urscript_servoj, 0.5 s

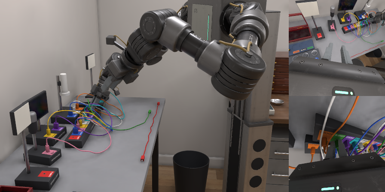R joints 27 44 -37 93 -48 -35 69, 581 -324 61, 54 22 -81, -37 93 0, 12. L joints 60 59 -40 119 -72 -4 -89, 536 271 343, 45 -54 -71, -77 -64 0, 27. Torso joints 861. Base. Camera 623 1255 625, -19 -93 -31, -98 20 -2
servoj([0.4797, 0.7761, -0.6452, 1.6166, -0.8291, -0.6031, 1.2089]) # right
rq_move(228) # right
servoj([1.0401, 1.0353, -0.7051, 2.0824, -1.2559, -0.0773, -1.5491]) # left
rq_move(193) # left
set_torso([0.861])
set_base([0.000, 0.000, 0.0000])

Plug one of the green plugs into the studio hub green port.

servoj([0.4701, 0.7524, -0.6605, 1.5513, -0.7828, -0.5805, 1.1499]) # right
rq_move(255) # right
servoj([1.0477, 1.0227, -0.7110, 2.0655, -1.2628, -0.0796, -1.5545]) # left
set_torso([0.860])
set_base([0.000, 0.000, 0.0002])
